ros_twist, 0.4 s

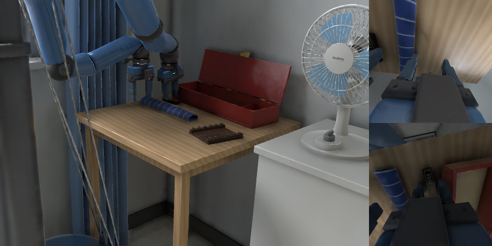R 611 165 793, 18 13 -98, 98 -3 18, 38. L 448 156 814, 0 1 -100, -100 2 0, 64. Base. Camera -483 -1065 1226, 66 68 -32, 73 -68 3

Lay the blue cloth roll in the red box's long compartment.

right_twist: {linear: {x: 0.001, y: 0.002, z: -0.030}, angular: {x: 0.01, y: -0.01, z: 0.00}}
right_gripper: {position: 0.038}
left_twist: {linear: {x: 0.000, y: 0.000, z: -0.001}, angular: {x: 0.00, y: 0.00, z: 0.00}}
left_gripper: {position: 0.064}
cmd_vel: {linear: {x: 0.000, y: 0.000}, angular: {z: 0.000}}
